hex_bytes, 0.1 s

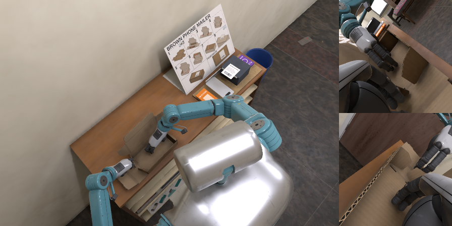R -133 1205 464, -8 100 6, -73 -2 -68, 65, tips 14 6 124, 22 86 125, 4 86 125. L -269 1183 343, -6 98 20, -70 10 -71, 14, tips 16 -33 124, 21 -61 126, 4 -62 126. Base. Camera 1223, -5 88 47, 100 6 0

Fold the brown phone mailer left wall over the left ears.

8008008008008008005948008008008008008008008008008187AD810800800800DAC800800800800800800800800800800800800
